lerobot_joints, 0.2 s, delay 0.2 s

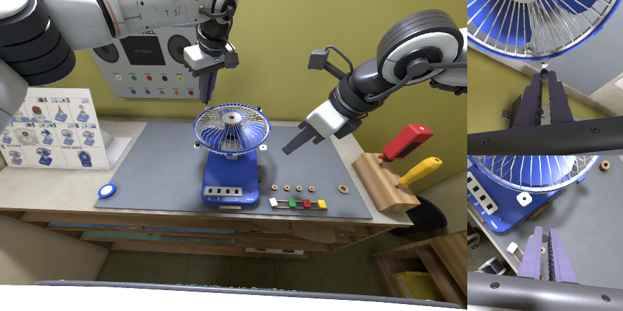R joints 114 51 -102 121 -82 69 25, 439 -134 191, 26 26 -93, 70 -71 0, 10. L joints 111 5 -108 54 -86 90 -90, 636 119 220, 27 26 -93, -70 71 0, 11. Torso joints 354. Camera 148 3 489, 65 3 -76, 4 -100 0
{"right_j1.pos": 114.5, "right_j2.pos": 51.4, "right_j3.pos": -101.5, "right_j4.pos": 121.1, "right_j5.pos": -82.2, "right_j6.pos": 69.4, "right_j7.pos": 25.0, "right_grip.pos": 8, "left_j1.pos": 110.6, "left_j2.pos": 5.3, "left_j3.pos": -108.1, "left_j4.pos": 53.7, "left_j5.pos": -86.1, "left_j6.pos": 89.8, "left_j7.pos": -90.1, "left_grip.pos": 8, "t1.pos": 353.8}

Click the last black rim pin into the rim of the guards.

{"right_j1.pos": 116.0, "right_j2.pos": 39.4, "right_j3.pos": -97.6, "right_j4.pos": 113.8, "right_j5.pos": -79.0, "right_j6.pos": 71.3, "right_j7.pos": 30.1, "right_grip.pos": 0, "left_j1.pos": 110.6, "left_j2.pos": 5.2, "left_j3.pos": -108.1, "left_j4.pos": 53.7, "left_j5.pos": -86.1, "left_j6.pos": 89.8, "left_j7.pos": -90.1, "left_grip.pos": 0, "t1.pos": 353.7}
